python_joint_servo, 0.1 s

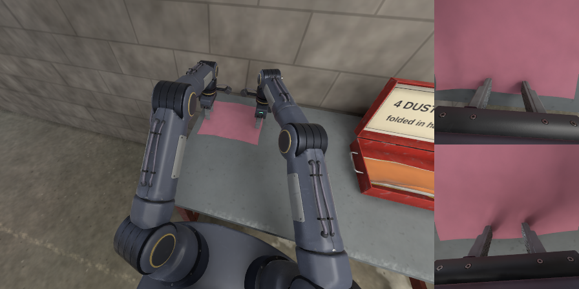R joints -24 76 -14 24 -6 87 -72, 656 4 18, 0 0 -100, 100 4 0, 50. L joints -9 57 -24 48 0 75 -92, 646 243 19, 0 0 -100, -100 -3 0, 50. Torso joints 383. Base. Camera 46 23 590, 59 18 -79, 29 -96 0
right.servo_j([-0.417, 1.326, -0.236, 0.415, -0.104, 1.526, -1.252])
right.gripper.move(0.050)
left.servo_j([-0.161, 0.998, -0.416, 0.840, -0.004, 1.313, -1.606])
left.gripper.move(0.050)
torso.move(0.383)
base.move(0.000, 0.000, 0.000)

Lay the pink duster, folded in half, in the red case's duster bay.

right.servo_j([-0.419, 1.315, -0.237, 0.436, -0.104, 1.516, -1.252])
left.servo_j([-0.164, 1.000, -0.416, 0.835, -0.004, 1.317, -1.602])
